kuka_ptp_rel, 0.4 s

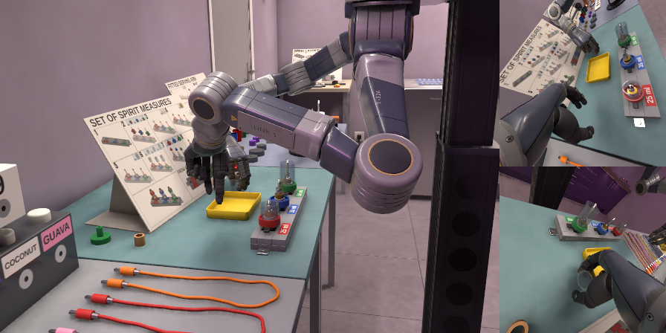R joints 26 64 -90 60 104 -85 -104, 451 -82 30, 0 0 -100, -70 71 0, 35, tips 15 21 125, 23 71 126, 6 71 126, -10 40 66, -21 39 60. L joints 87 52 -81 107 82 -82 -47, 393 271 133, 0 0 -100, -50 87 0, 46, tips 15 -16 124, 24 -77 125, 6 -77 125, -10 -40 66, -22 -39 60. Torso joints 657. Base. Camera 98 1115 447, 24 -93 -28, -97 -24 -4

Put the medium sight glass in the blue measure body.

R: PTP_REL {A1 0.33, A2 0.53, A3 0.33, A4 0.78, A5 0.17, A6 -0.54, A7 0.63}
R: GRIP(18.3)
R: SET_thumb({thumb_x 0.9, thumb_y 9.9, thumb_z -2.9})
R: SET_index({index_x -0.6, index_y -6.1, index_z -0.8})
R: SET_middle({middle_x 0.0, middle_y -5.1, middle_z -1.6})
R: SET_ring({ring_x 0.0, ring_y 0.0, ring_z -4.4})
R: SET_little({little_x 0.9, little_y 1.0, little_z -4.3})
